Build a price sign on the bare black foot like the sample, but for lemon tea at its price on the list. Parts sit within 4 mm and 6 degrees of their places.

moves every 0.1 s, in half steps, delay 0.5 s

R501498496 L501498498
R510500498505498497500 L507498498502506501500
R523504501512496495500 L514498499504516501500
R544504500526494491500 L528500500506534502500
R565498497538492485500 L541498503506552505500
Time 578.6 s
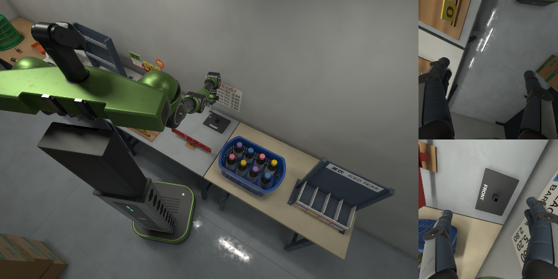C558 R504806505500600500517500599126t500425646i512574647m488574647e481721445 L274807503500600500483500401126t500575645i512426647m488426647e320730449

R581478484548490480500 L563494503506566505500
R591454469555490478500 L578486500505574507500
R591428451555492478500 L593476497506574505500
R585408436552494481500 L603466492510572501500
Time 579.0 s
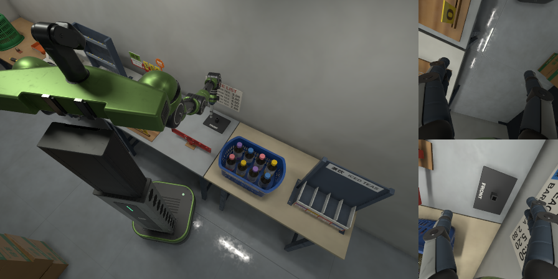C558 R507807506503600506515494599126t500425646i512574647m488574647e481724442 L275807504500600502476501403126t500575645i512426647m488426647e323733446

R577392429545494483500 L601460488511566496500
R570384426540494484500 L588460485509556495500
R562378426534494484500 L567466486507544498500
R554376426529496480500 L547476487506532499500
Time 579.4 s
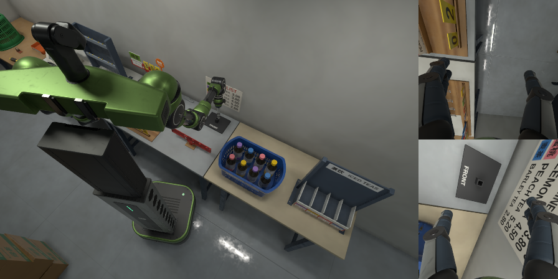C558 R520803504511594531508468594126t500425646i512574647m488574647e480735427 L285806505498600505444503417126t500575645i512426647m488426647e331739440

R550376425525496479500 L528486492503520500500
R546376424524498478500 L514492496
R541374422522498477500
R539374423523498475500
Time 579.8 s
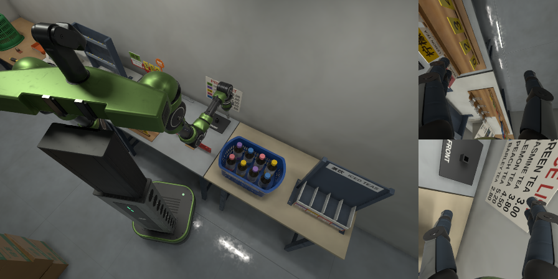C558 R534782491519580557499442581126t500425646i512574647m488574647e476746404 L303799503502599511416508447126t500575645i512426647m488426647e342747424

R537372424525500476500
R535370427528500479500
R533374436530500483500
R531384448530500489500
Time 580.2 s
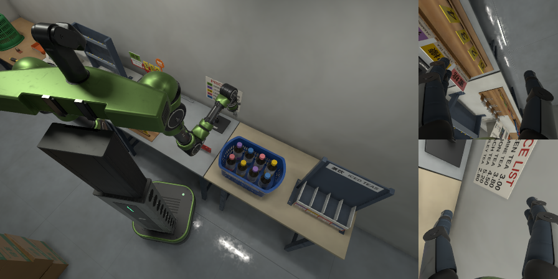C558 R543761479527568568490431572126t500425646i512574647m488574647e474748396 L307797502503599512411508454126t500575645i512426647m488426647e344748421

R528404463526500493500
R522428477523500498500
R514454486516498500500
R506476492510498501500
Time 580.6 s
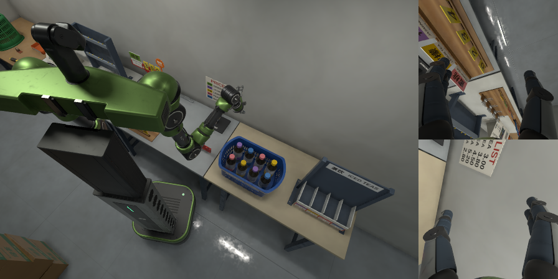C558 R549739467534553578481423561126t500425646i512574647m488574647e473749392 L307797502503599512411508454126t500575645i512426647m488426647e344748421

hold
hold
hold
hold
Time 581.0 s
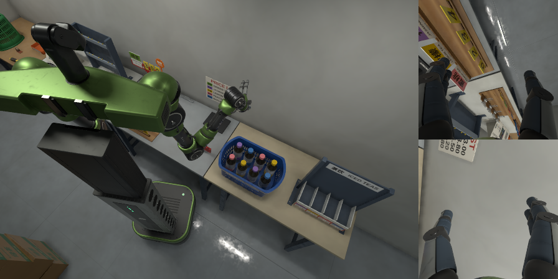C558 R553725462535541584478416550126t500425646i512574647m488574647e478748392 L307797502503599512412508454126t500575645i512426647m488426647e344748421

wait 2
L498498496
hold
R498498496
hold
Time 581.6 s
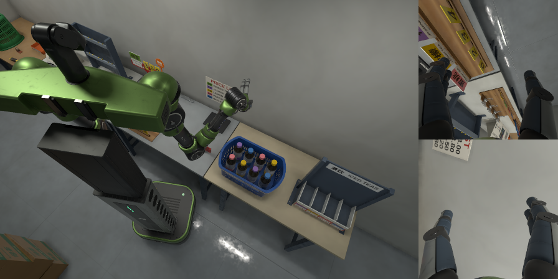C558 R553724462535539585478415548126t500425646i512574647m488574647e478748391 L307797502503599512412508454126t500575645i512426647m488426647e344748421

hold
R500500497
hold
B501502497
B504507487
B509514473
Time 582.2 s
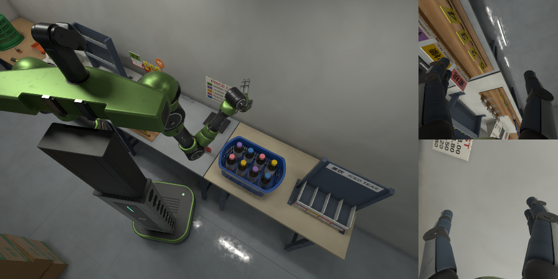C558 R553724462535539585478415548126t500425646i512574647m488574647e478748391 L306797502503599512412508454126t500575645i512426647m488426647e344748421

B514522459
B518529447
L495504503 B522534436
B525538429
R498498499 B526540425
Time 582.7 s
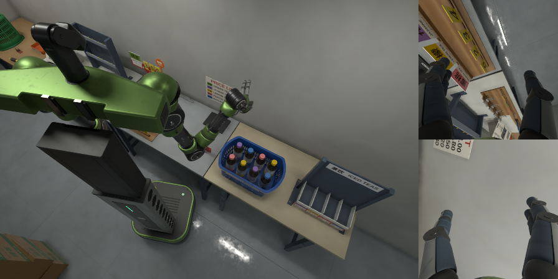C558 R555724458538539584480415548126t500425646i512574647m488574647e476748391 L310796507504599512410508457126t500575645i512426647m488426647e344748425

B526540424
B526538425
B525536430
B522532437
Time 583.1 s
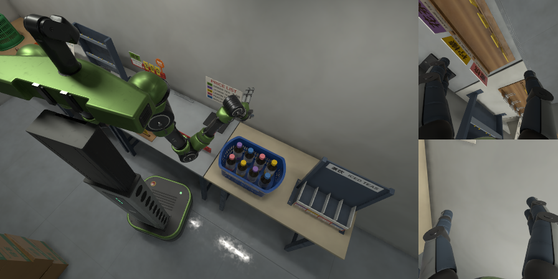C558 R556724444550539577487415551126t500425646i512574647m488574647e470748389 L321797529506599511405509471126t500575645i512426647m488426647e342748439

B517527448
B513521460
B508514474
B504507487
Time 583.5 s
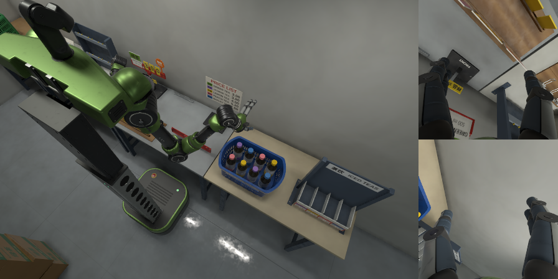C558 R554724421567539563500415553126t500425646i512574647m488574647e456748388 L346797560508599509400508495126t500575645i512426647m488426647e347748470

hold
hold
hold
hold
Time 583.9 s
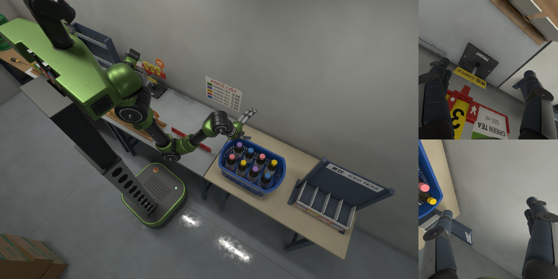C558 R551724409574539554507415552126t500425646i512574647m488574647e450748388 L362797573509599508401508508126t500575645i512426647m488426647e351748484

hold
hold
hold
hold
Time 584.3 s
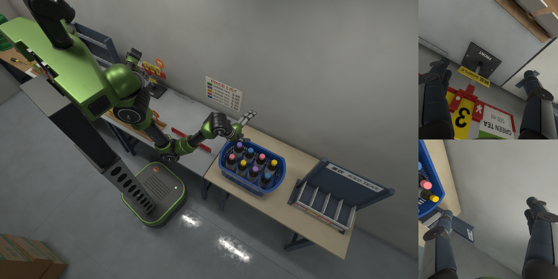C558 R551724407575539554507415552126t500425646i512574647m488574647e449748388 L363797573509599508401508508126t500575645i512426647m488426647e352748484

hold
hold
hold
hold
